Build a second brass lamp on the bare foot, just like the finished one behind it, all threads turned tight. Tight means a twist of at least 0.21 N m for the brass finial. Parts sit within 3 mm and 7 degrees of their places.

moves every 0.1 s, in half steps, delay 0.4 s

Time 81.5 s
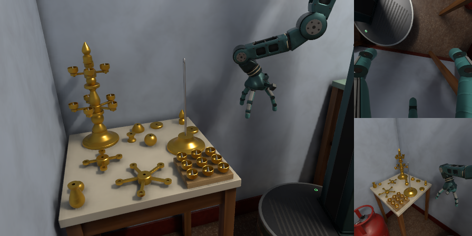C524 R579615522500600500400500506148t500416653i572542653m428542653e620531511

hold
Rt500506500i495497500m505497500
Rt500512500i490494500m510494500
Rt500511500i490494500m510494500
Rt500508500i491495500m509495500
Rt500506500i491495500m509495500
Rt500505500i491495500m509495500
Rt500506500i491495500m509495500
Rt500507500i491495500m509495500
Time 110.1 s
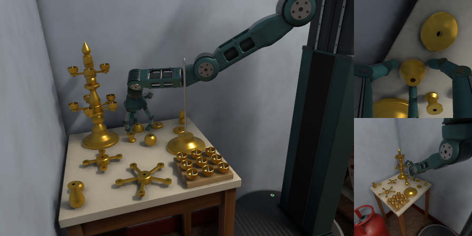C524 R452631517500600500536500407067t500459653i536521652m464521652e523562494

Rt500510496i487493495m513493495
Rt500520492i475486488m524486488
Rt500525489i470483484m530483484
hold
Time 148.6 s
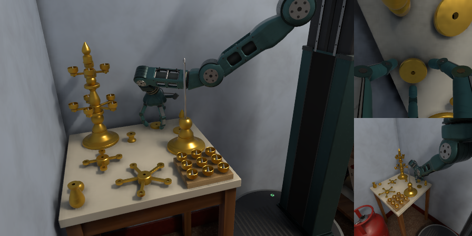C524 R472631525500600500454500411069t500457653i537521652m463521653e529568498

Rt500512500i490494500m511494500
Rt500501500i499499500m502499500
Rt500507498i491495498m509495497
Rt500517494i479488492m521488491
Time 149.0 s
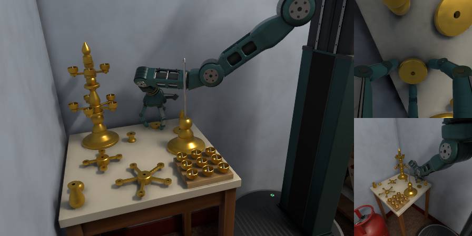C524 R472631525500600500454500411063t500461653i535520652m466520653e529568498

Rt500526489i469482484m531482483
Ri469482483m531482483
hold
hold
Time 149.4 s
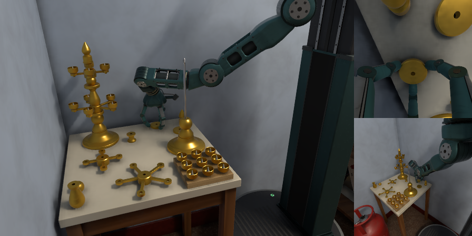C524 R472631525500600500454500411051t500467652i530517652m471517652e529568498

R500480500
R499458497
R490440488500492500500
R482428477501482498500
R472406472500472500500
R464388470497466501500
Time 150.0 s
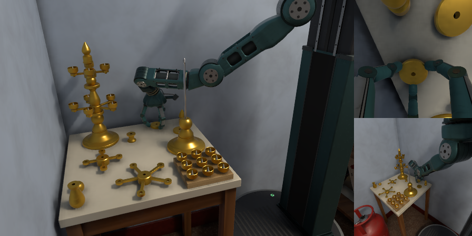C524 R472627525500600500454500411050t500468651i530517652m471516652e529569498

R459378475496464500500
R459378479496464500500
R459376484496464500500
R460376486497464501500
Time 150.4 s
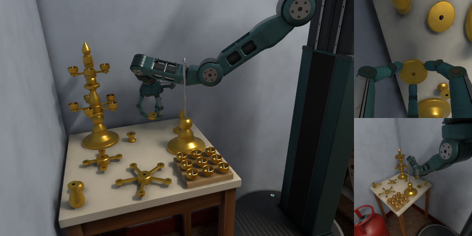C524 R466609520500600499471499404050t500468651i530517652m471516652e526565495

R465374489500468500500
R470376485500472500500
R473378475502476501500
R475392460504478500500
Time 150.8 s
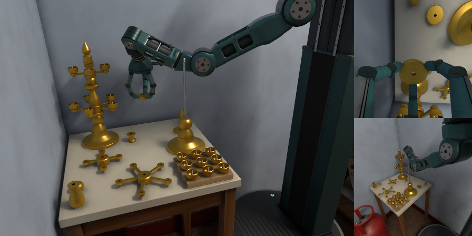C524 R459587516501600497493497400050t500468651i530517652m471516652e517551494

R476422436504478502500i469483484m531483484
R476452411502478501500
R479486388502478501500i469483484m531483484
R484510377502478501500t500523491i468483484m531483484
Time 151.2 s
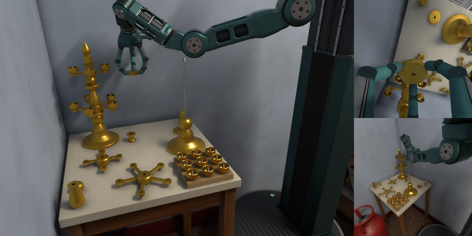C524 R453562512501600498513498401050t500468651i529517652m471516652e511534491

R491532376499478502500i468484484m531483484
R496546381497478501500i468484484m531483484
R504560387498476499500i468484484m531483484
R510572393500476500500i468484484m531484484
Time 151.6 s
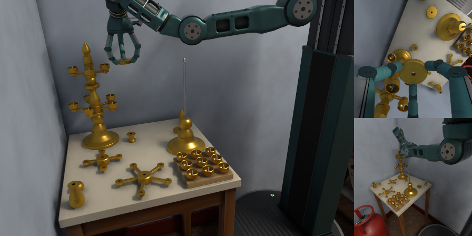C524 R448554493501600500529500404050t500468651i529517652m471516652e510528478

R516580398500474500500i468484484m531484484
R520586404499472502500i468484484m531484484
R527590413497470501500i468484484m531484484
R532594420498468499500i468484484m531484484
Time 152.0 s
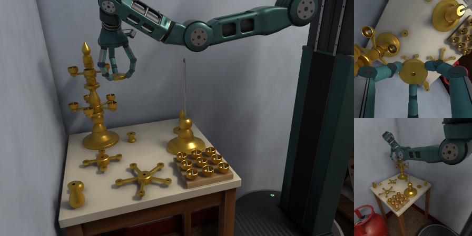C524 R448566466501600500546500411050t500468651i529517652m471517652e514535466

R536596424500466500500i468484484m532484484
R539598428500464500500i468484484m532484484
R544600431498462499500i468484484m532484484
R546598436498460499500i468484484m532484484
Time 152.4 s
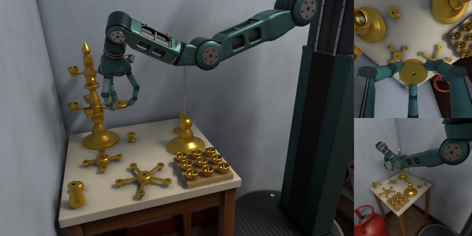C524 R452583449501600500562499421050t500468651i529517652m471517652e522548457

R547592448499460502500i468484484m532484484
R542582458499462502500i468484484m532484484
R532562472499470502500i468484484m532484484
R521542481500480500500i468484484m532484484
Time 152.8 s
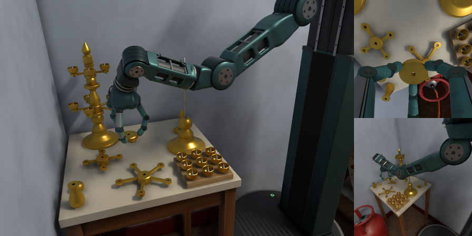C524 R462606433502600500582499443050t500468651i529517652m471516652e532562453

R511520492498490499500i468484484m532484484
Ri468484484m532484484
Ri468485484m532484484
Ri468485484m532484484
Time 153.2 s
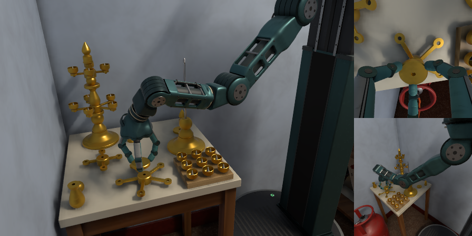C524 R468619426501600501592500462050t500468651i529517652m471516652e540571453

Ri468485484m532484484
Ri468485484m532484484
R499504502i468485484m532485484
R499514502501500503500i467485484m532485484
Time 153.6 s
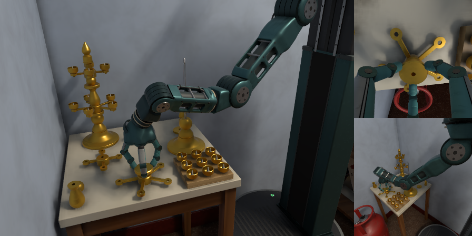C524 R469621426501600500593499464050t500468651i530517652m471516652e540572454

R499520502i467485484m532485484
R500516500i467485484m532485484
R499510502i467485484m532485484
Ri467485484m532485484
Ri467485484m532485484
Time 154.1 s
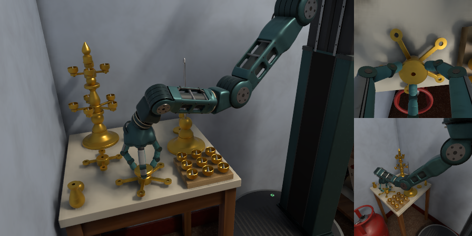C524 R469623426500600500593500464050t500468651i529517652m471516652e541573454

Ri467485484m532485484
Ri467485484m532485484
Rt500512496i482492494m517492494
Rt500501500i499500500m501500500
Rt500499500i501500500m499500500
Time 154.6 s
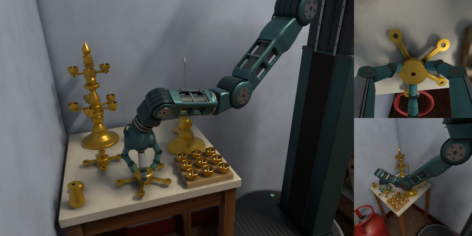C524 R468624426500600500593500464053t500466652i531518652m470517652e541573454

Rt500499500i501501500m499501500
Rt500499500i501501500m499501500
Rt500498500i502501500m498501500
Rt500492500i506503500m494503500
Ri505503500
Ri503502500
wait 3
